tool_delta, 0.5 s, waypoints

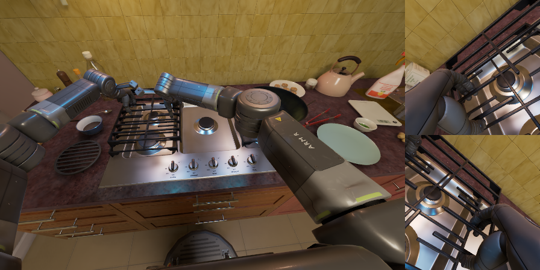R -145 453 550, 0 100 0, -11 0 99, 39, tips 16 18 124, 24 73 125, 6 71 125, -10 43 56, -22 42 51. L -349 451 576, 0 100 0, 10 0 -99, 41, tips 15 -17 124, 24 -74 125, 6 -73 125, -10 -43 56, -22 -42 51. Base. Head -6 48. Camera 556, 0 75 66, 100 0 0

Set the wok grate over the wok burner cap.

R303499496500500500485t502524494i499487497m500489496r500500500l500500500 L697500497500500500485t502476495i499512498m499511497r500500500l500500500 B500500500
